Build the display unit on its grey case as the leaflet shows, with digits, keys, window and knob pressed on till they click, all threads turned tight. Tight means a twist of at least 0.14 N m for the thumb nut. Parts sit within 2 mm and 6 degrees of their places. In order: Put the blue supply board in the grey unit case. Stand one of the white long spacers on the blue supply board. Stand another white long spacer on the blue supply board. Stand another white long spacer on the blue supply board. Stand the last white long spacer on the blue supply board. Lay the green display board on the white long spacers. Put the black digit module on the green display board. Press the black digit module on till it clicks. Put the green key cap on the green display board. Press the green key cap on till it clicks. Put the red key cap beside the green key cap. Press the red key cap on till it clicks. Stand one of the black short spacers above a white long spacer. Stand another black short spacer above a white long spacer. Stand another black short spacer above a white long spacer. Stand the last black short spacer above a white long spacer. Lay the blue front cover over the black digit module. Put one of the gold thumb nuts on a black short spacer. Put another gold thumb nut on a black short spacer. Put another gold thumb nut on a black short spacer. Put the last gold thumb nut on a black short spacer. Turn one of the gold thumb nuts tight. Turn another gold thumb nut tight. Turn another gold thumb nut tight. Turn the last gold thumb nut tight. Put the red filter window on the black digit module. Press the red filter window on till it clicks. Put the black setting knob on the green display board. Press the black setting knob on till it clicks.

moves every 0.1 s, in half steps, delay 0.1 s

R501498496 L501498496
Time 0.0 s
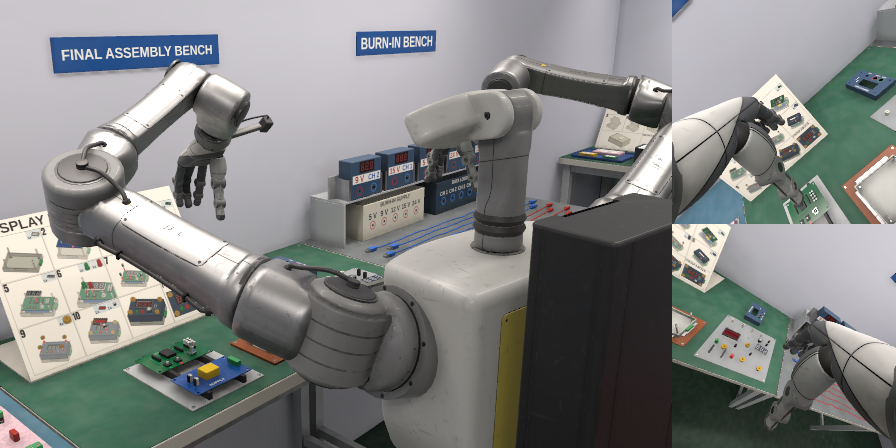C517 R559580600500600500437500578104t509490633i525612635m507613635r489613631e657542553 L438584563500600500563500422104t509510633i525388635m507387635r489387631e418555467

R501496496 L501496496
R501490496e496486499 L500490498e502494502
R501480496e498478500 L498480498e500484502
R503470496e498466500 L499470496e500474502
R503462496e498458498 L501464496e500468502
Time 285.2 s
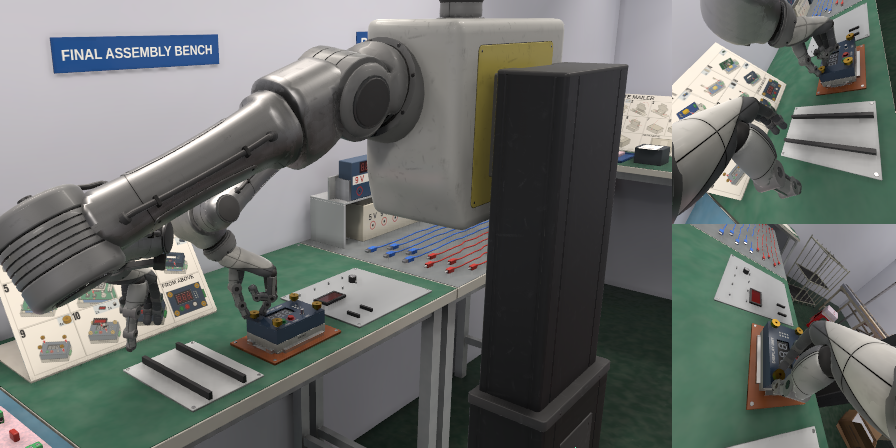C517 R458637561500600500596500529007t516533635i517567636m507547580r489544571e493546598 L417626517500600500498500400084t511499633i526399635m507399635r489457571e433553409

R502498500500602500500t501509498i501493498m500500499r500500499e526516537
R502498502500616502500t501516495i502487495m500500496r500500497
R502498500500618502500t502518494i503483494e546514566
R504496501498618500500t501517494m500500497r500500497
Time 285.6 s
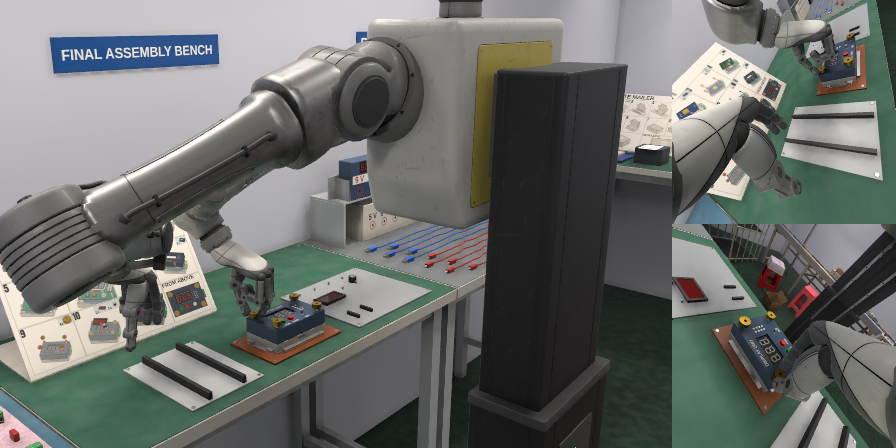C517 R458637561500600501594501465004t516536634i517566635m507547577r489544569e498548605 L417626517500600500498500400084t511499633i526399635m507399635r489457571e433553409

R504496501498616500500t501517494i503483494m500500497r500500497e566512580
R504496501498610502500t501517494m500500497r500500497
R502496500498600502500t501517494m500500497r500500497e567502570
R502496498498582502500t501518494m500500497r500501497
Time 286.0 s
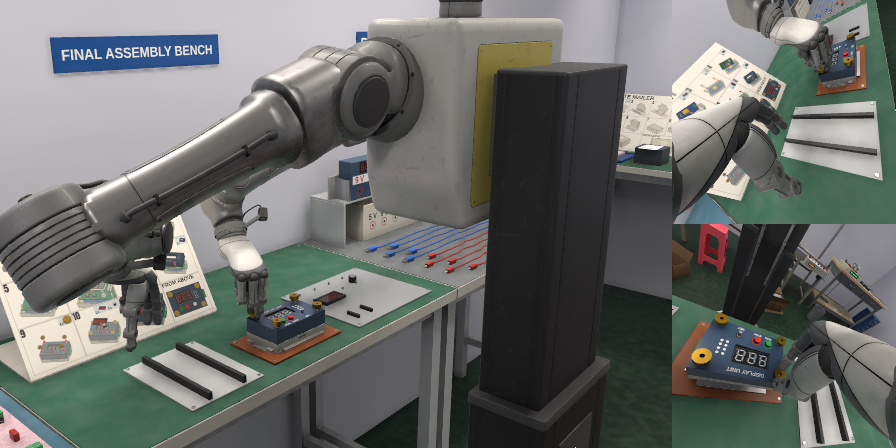C517 R458637562501600501533501405004t516536634i518565635m507547573r489544565e514550624 L417626517500600500498500400084t511499633i526399635m507399635r489457571e433553409

R502496498498558502500t501512496i501488496m500500498r500500498
R504498499498522502500t500504499i500497499m500500501r500500501
R504498499498484502500t500499500i500501500m500500502
R502496498500446502500r500500502
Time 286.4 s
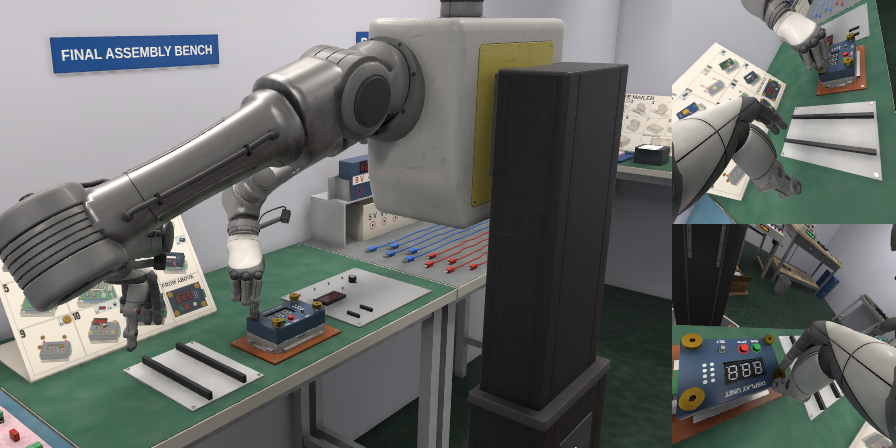C517 R458637561500600500514500401006t516535634i517566635m507547573r489544565e518550628 L417626517500600500498500400084t511499633i526399635m507399635r489457571e433553409

R502496498500418500500i500501500e440498443
R502496498500400500500t500499500
R502496500500390500500t500498500i500502500
R504498501502384500500e427486413
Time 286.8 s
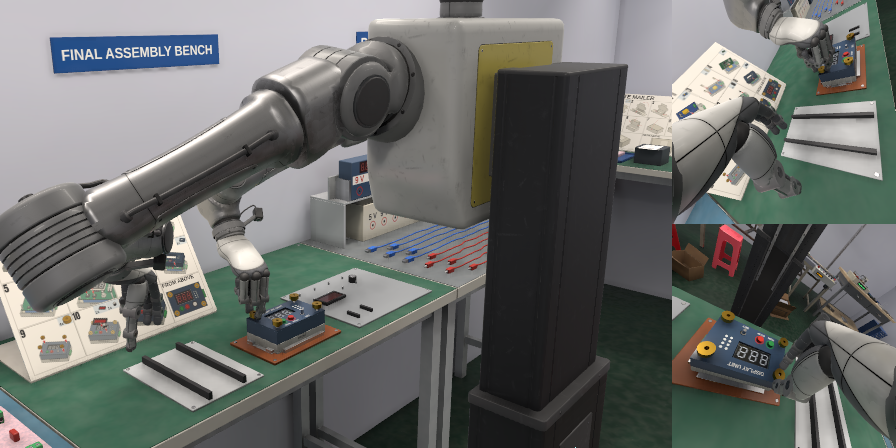C517 R458636561499600499564500423008t516533634i517568635m507547574r489544565e509550620 L417626517500600500498500400084t511499633i526399635m507399635r489457571e433553409

R504498501504382501500
R504498501504380499500t500499500m500500502r500500502
R504500501502386498500t500502500i499499500m499500507r500499506e457486432
R504498501502408498500t501505500i499497500
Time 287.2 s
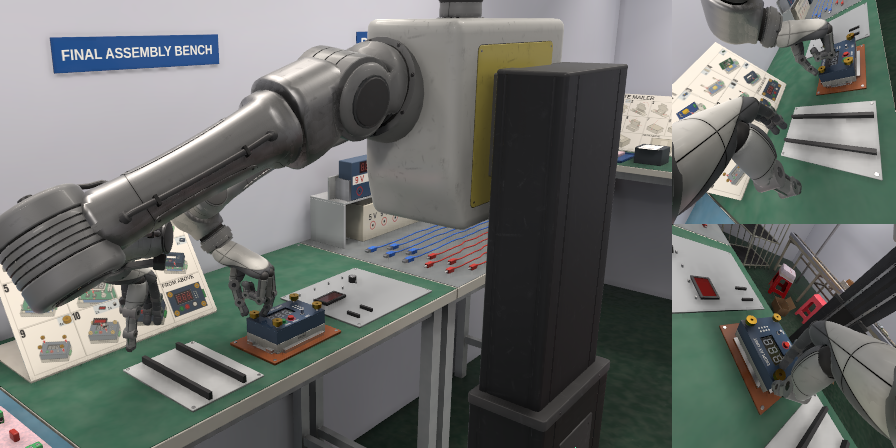C517 R458636561500600499600500496010t516532634i517569635m507547575r489544567e497548604 L417626517500600500498500400084t511499633i526399635m507399635r489457571e433553409

R504498501502438500500i500496500m500500504r500500503
R502498500502480500500t500499500i500496500
R502498502502520500500t500501500i500499500
R504500501502548500500t501509498i501493498m500500499r500500499
